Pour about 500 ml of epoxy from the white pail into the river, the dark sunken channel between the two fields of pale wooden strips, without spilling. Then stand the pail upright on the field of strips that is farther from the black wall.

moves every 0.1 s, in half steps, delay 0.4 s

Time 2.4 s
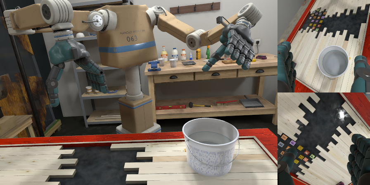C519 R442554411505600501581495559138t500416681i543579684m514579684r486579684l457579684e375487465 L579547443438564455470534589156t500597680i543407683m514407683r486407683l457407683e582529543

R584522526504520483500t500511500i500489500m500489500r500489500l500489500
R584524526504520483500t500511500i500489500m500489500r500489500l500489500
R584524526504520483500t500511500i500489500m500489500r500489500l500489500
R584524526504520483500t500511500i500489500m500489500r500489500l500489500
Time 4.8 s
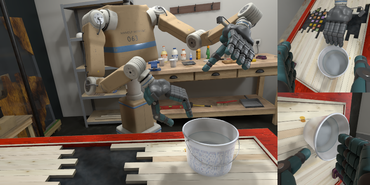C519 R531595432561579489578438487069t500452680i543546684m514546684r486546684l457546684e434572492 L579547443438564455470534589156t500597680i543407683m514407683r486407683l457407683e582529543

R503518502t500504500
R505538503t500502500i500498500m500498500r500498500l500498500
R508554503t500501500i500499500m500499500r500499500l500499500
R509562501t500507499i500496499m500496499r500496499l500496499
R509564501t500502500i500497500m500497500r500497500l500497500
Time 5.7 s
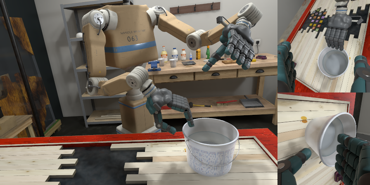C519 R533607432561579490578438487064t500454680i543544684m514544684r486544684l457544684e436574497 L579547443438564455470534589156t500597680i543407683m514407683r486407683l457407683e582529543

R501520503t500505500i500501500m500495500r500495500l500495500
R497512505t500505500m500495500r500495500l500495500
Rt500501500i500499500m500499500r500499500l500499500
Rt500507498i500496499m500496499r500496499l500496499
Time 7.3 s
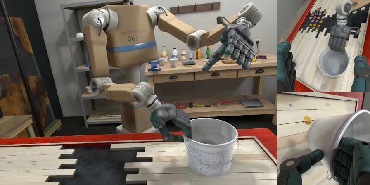C519 R536621431561579489578438487010t500486674i543522682m514522682r486522682l457522682e440575500 L579547443438564455470534589156t500597680i543407683m514407683r486407683l457407683e582529543

R490498505
R488492507499500494500
R490482505498500492500
R492470505497498491500
R495456504496498488500
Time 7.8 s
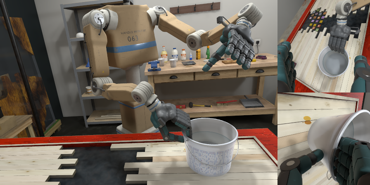C519 R536621431560579489578439487010t500486675i543522683m514521683r486521683l457522683e440575500 L579547443438564455470534589156t500597680i543407683m514407683r486407683l457407683e582529543

R498442503496500483500
R501436503496500483500
R503444502496498483500t500517493i500492498m500492498r500492498l500492498
R503442502497498486500
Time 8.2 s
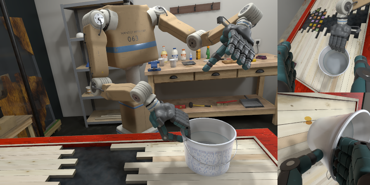C519 R535621432560579489578439486010t500485676i543520683m514520683r486520683l457520683e438575501 L579547442438564455470534589156t500597680i543407683m514407683r486407683l457407683e582529543

R501452503498500489500
R500466504
Rt500519492i500494498m500493497r500493497l500494498
hold
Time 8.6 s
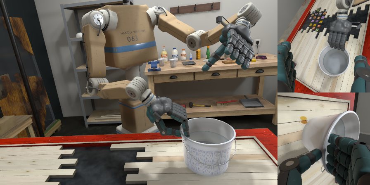C519 R534612432566574488573433488011t500482677i543519683m514519683r486519683l457519683e434575500 L578546443438564455470534589156t500597680i543407683m514407683r486407683l457407683e581530543

hold
R512500500t500512496i500498500m500498500r500498500l500498500
Rt500511495i500498500m500498500r500498500l500498500
Rt500511495
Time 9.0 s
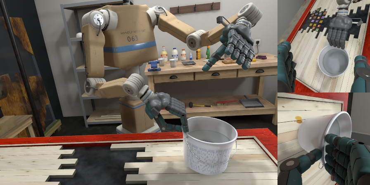C519 R534607432570571488570429488004t500484677i543514681m514514681r486514681l457514681e431574500 L579546443438564455470534589156t500597680i543407683m514407683r486407683l457407683e582529543

Rt500512494
hold
hold
hold
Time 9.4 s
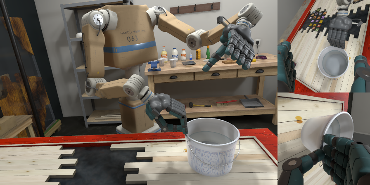C519 R534608431569571488570429488000t500489676i543510680m514510680r486510680l457510680e432575500 L579547442438564455470534589156t500597680i543407683m514407683r486407683l457407683e582529543

R502490504
hold
hold
hold
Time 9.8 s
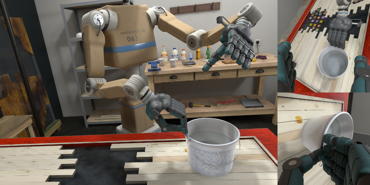C519 R534608432570571488570429488000t500489676i543509680m514509680r486509680l457509680e432575500 L579547443438564455470534589156t500597680i543407683m514407683r486407683l457407683e582529543

hold
hold
hold
hold
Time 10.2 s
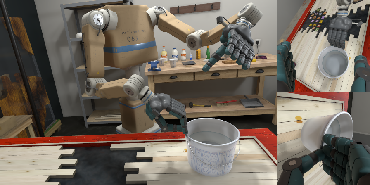C519 R534608432570571488570429488000t500489676i543509680m514509680r486509680l457509680e432575500 L579547443438564455470534589156t500597680i543407683m514407683r486407683l457407683e582529543

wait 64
R501496503500500500500
hold
hold
hold
hold
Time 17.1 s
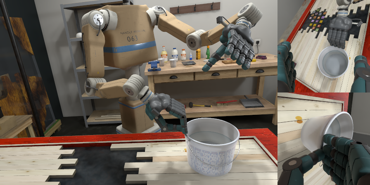C519 R534608432569571488570429488000t500490676i543509680m514509680r486509680l457509680e432574500 L579547443438564455470534589156t500597680i543407683m514407683r486407683l457407683e582529543

Rt500508496i500502500m500502500r500502500l500502500
Rt500493501i500513502m500511502r500511502l500513502
Rt500478504i500523503m500524503r500524503l500523503
Rt500477505i500523503m500523503r500523503l500523503
Rt500472503i500518501m500518501r500518501l500518501
hold
Rt500489500
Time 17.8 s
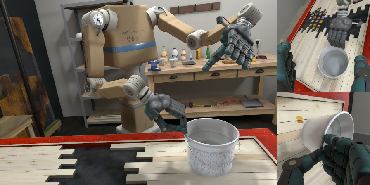C519 R534608432569571488570430488000t500488676i543512681m514512681r486512681l457512681e432574500 L579547443438564455470534589156t500597680i543407683m514407683r486407683l457407683e582529543

hold
Rt500499500
hold
R500502504
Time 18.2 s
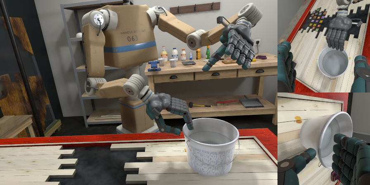C519 R535608432570571488570429488048t500463680i543536683m514536683r486536683l457536683e432574499 L579547443438564455470534589156t500597680i543407683m514407683r486407683l457407683e582529543

R502510504499500502500
R505522503500500504500t500501500
R505532503501500506500t500507499i500497500m500497500r500497500l500497500
R503538502501500506500t500504500i500496500m500496500r500496500l500496500
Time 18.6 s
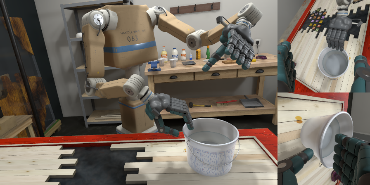C519 R534608432570571488570429488053t500459680i543538683m514538683r486538683l457538683e432574500 L579547443438564455470534589156t500597680i543407683m514407683r486407683l457407683e582529543

R503540502500500507500t500507499
R503536502t500501500i500499500m500499500r500499500l500499500
R506530502500500504500t500504500i500495500m500495500r500495500l500495500
R503522502500500504500
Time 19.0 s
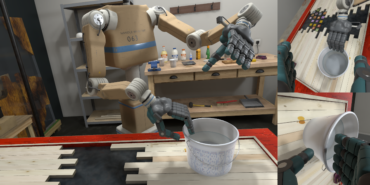C519 R535614432567573488572432488050t500461680i543537683m514537683r486537683l457537683e434575500 L579547443438564455470534589156t500597680i543407683m514407683r486407683l457407683e582529543

R503516502t500504500i500501500l500501500
R501510503501500503500t500504500m500495500r500495500
Rt500504501i500503500l500503500
hold
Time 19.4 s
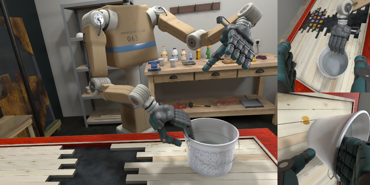C519 R536622431565575489574434488043t500465680i543533683m514533683r486533683l457533683e438575501 L579547443438564455470534589156t500597680i543407683m514407683r486407683l457407683e582529543

Rt500503500
Rt500505500
Rt500505500
Rt500505500m500499500r500499500
Rt500505500m500499500r500499500
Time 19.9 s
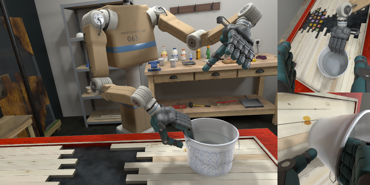C519 R537624431563577489576436487037t500470680i543532683m514532683r486532683l457532683e439575501 L579547443438564455470534589156t500597680i543407683m514407683r486407683l457407683e582529543

Rt500505500m500499500r500499500
Rt500505500m500499500r500499500
Rt500505500m500499500r500499500
Rt500505500m500499500r500499500
Rt500505500m500499500r500499500
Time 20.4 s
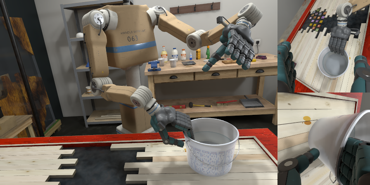C519 R537624431563577489576436487032t500476680i543533684m514533684r486533684l457533684e439575501 L579547443438564455470534589156t500597680i543407683m514407683r486407683l457407683e582529543

Rt500505500m500499500r500499500
Rt500505500
Rt500505500m500499500r500499500
Rt500503499i500498500m500498500r500498500l500498500
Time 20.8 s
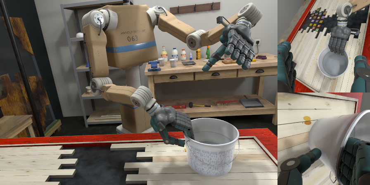C519 R537624431563577489576436487027t500481680i543533684m514533684r486533684l457533684e439575501 L579547443438564455470534589156t500597680i543407683m514407683r486407683l457407683e582529543

Rt500512495i500493499m500493499r500493499l500493499
Rt500520490i500489498m500489498r500489498l500489498
Rt500522488i500489497m500489497r500489497l500489497
Rt500522489i500490497m500490497r500490497l500490497
hold
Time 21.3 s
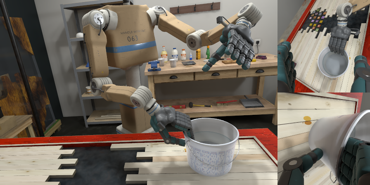C519 R537624431563577489576436487023t500485680i543533684m514533684r486533684l457533684e439575501 L579547443438564455470534589156t500597680i543407683m514407683r486407683l457407683e582529543

hold
R498494503498500489500
R498492503498500484500
R498490503496500483500
